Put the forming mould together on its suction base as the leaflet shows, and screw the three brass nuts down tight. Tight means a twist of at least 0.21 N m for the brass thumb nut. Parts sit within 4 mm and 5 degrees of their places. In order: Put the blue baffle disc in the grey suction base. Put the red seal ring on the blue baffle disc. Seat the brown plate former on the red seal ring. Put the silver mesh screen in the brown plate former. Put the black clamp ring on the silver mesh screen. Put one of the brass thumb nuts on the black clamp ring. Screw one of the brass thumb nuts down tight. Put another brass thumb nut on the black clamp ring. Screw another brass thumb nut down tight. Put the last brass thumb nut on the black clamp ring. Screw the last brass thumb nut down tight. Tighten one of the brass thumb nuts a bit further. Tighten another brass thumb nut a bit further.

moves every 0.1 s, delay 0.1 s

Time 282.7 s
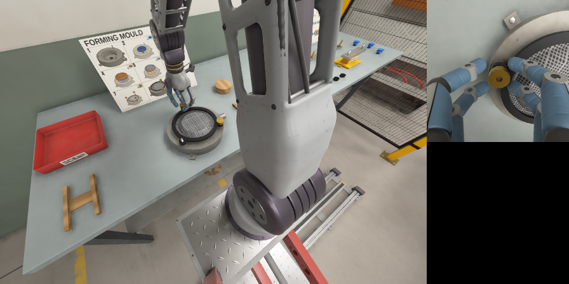C555 R466603370500600500582500443029t518477647i518523647m482523647r482478647e504476311

R499500500i500498500r500501500
R497498501i500498500
R494497499
R486498486
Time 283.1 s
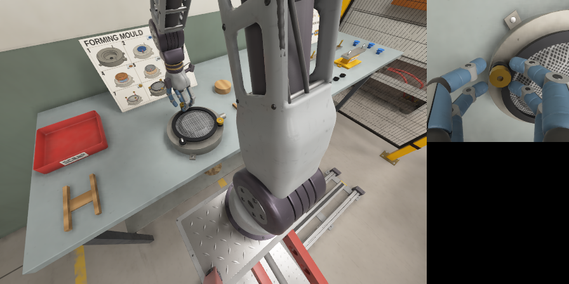C555 R465603370500600500582500442029t519478647i518523647m482523647r482477647e504476311

R481499474
R491500476
R506500488i500496499
R518500509
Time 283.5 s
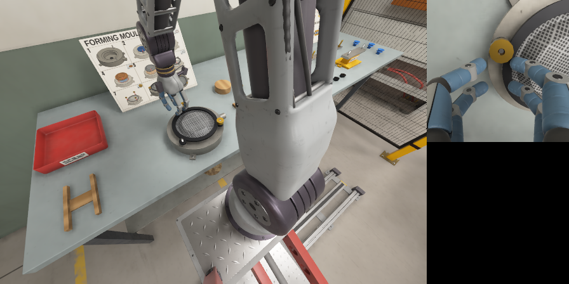C555 R460602362500600500582500443029t518478647i518523647m482522647r482478647e503475307

R523500527
R526501535
R524500534t500504499
R510500525
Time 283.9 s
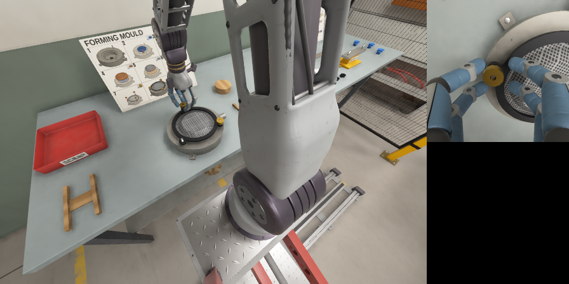C555 R469602371500600500582500443028t518477647i518522646m482522647r482475647e506475311

R495501512r500504499
R482500492
R476500474
R473500465
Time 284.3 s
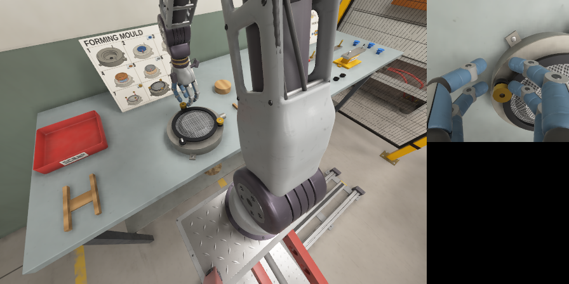C555 R469603376500600500582500443027t518478647i518522646m482524647r482478647e505477314

R476500465m500495499
R490500474
R506500488m500499500
R519500509
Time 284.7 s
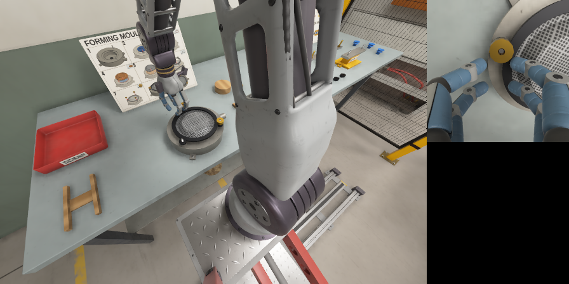C555 R460602362500600500582500443028t518478647i518523647m482522647r482478647e503475307

R523500526
R526501535
R525501534t501504499
R510500525
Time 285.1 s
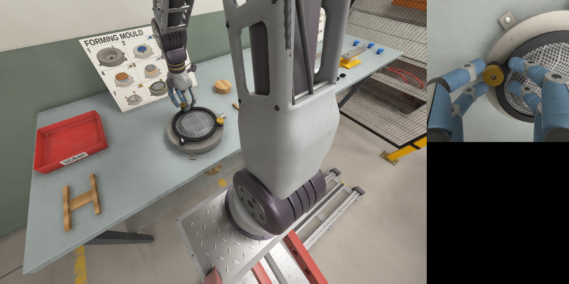C555 R469602371500600500582500443028t518477647i518522646m482522647r482476647e506475311

R494500512
R482500492
R477500474
R473500465
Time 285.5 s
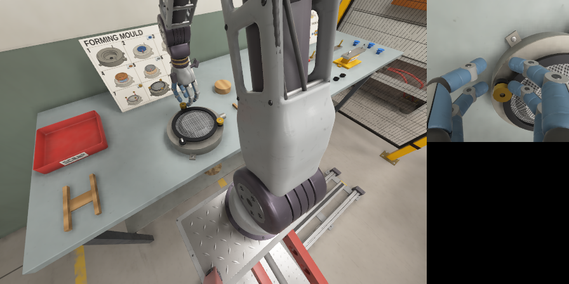C555 R469603376500600500582500443027t519478646i518522646m482524647r482478647e505477314

R475500466
R490500474
R506500487i500495499
R519500508i500499500
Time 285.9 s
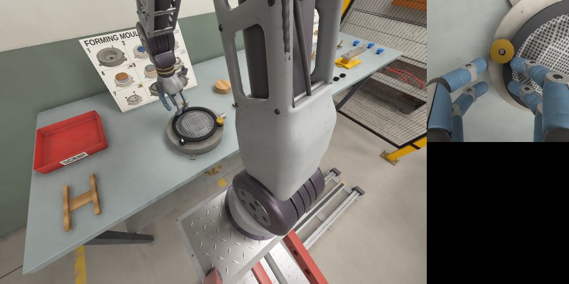C555 R460603362500600500582500443028t519478646i518523647m482522647r482478647e503475307

R523501527
R526501535
R524500534
R510500525
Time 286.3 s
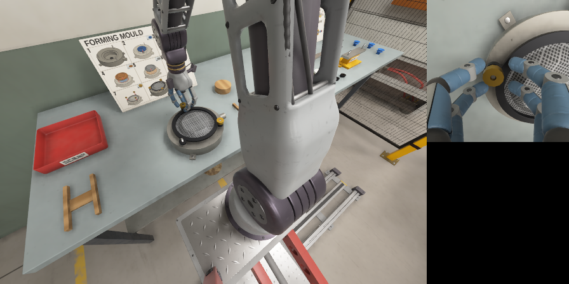C555 R469603371500600500582500443028t519477647i518522647m482522647r482476647e506475311

R495501512
R482500492
R476500474
R473500465
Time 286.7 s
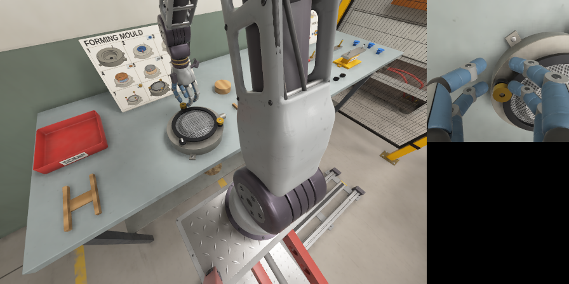C555 R469603376500600500582500443028t519478646i518522647m482524647r482478647e505477314

R476500466
R491500474
R506500487i500495499
R518500509
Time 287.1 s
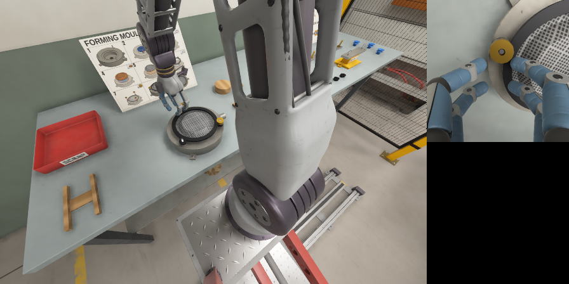C555 R460603362500600500582500443029t519478646i518524647m482522647r482478647e503475307

R523500527i500499500
R526501535
R524500534
R510500525
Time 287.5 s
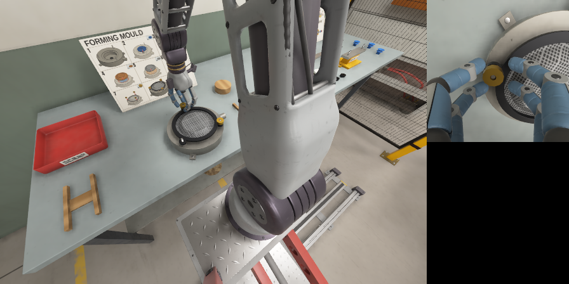C555 R469603371500600500582500443028t519478647i518522647m482522647r482476647e506475311

R495500512
R482500492
R477501474
R473500465
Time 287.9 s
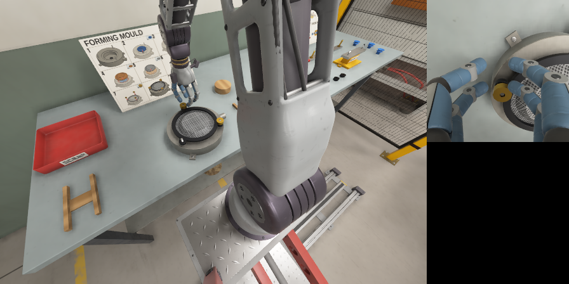C555 R469603376500600500582500443027t519478646i518522647m482524647r482478647e505477314

R476500466
R490500474
R506501487
R519500509
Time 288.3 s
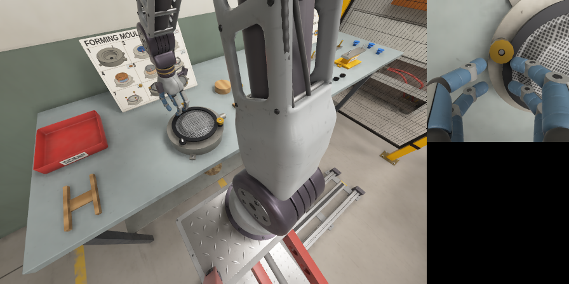C555 R460603362500600500582500443029t519478646i518523647m482522647r482478647e502475307

R522500526
R513501523
R501500510
R496500502
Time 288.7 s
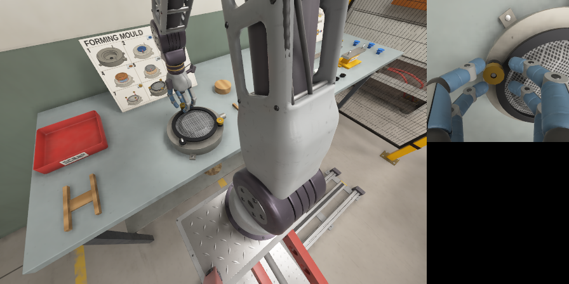C555 R467603369500600500582500443028t519477647i518522647m482522647r482478647e505475310

hold
hold
hold
R497500502
R493500502
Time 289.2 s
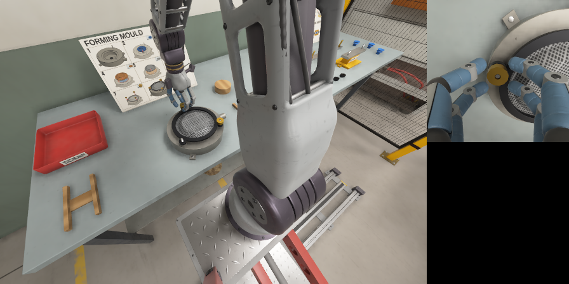C555 R466603369500600500582500443027t519478646i518522647m482522647r482478647e504476311

R485500488
R481500474
R490500476
R506500488i500496499
